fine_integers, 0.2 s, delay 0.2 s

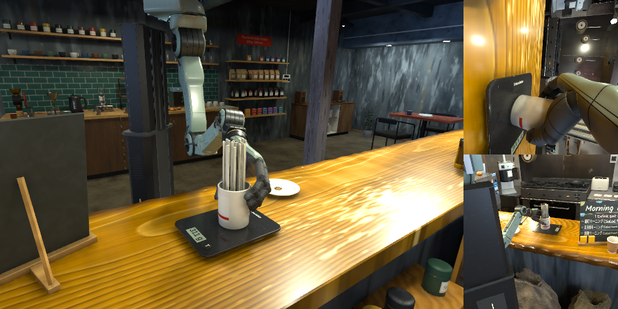R 389 -527 80, -26 -74 -62, 94 -33 0, 76, tips 20 8 148, 27 102 150, 5 104 150, -16 101 146. Camera 502 -1134 373, -20 94 -28, 98 21 2
38862,-52730,7992,19976,14154,-9703,7556,1955,822,14848,2745,10201,14973,492,10375,14983,-1610,10080,14575

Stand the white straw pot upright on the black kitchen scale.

38843,-52722,7972,19982,14155,-9703,9565,1951,-286,14851,2749,11349,14977,489,11506,14983,-1614,11435,14579
